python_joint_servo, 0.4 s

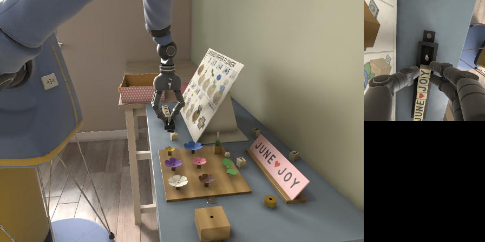R joints 127 4 -116 122 -51 20 13, 527 129 840, -1 0 -100, -97 -23 0, 18, tips 0 -21 177, 15 20 178, -15 20 178. Torso joints 500. Camera 590 -907 1235, -1 93 -38, 100 1 0
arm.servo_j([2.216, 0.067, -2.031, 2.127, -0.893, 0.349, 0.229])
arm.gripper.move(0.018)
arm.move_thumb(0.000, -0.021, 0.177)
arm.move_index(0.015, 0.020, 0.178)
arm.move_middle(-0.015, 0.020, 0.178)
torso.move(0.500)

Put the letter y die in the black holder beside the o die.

arm.servo_j([2.218, 0.065, -2.035, 2.129, -0.889, 0.343, 0.231])
arm.gripper.move(0.019)
arm.move_thumb(0.000, -0.022, 0.177)
arm.move_middle(-0.015, 0.021, 0.178)
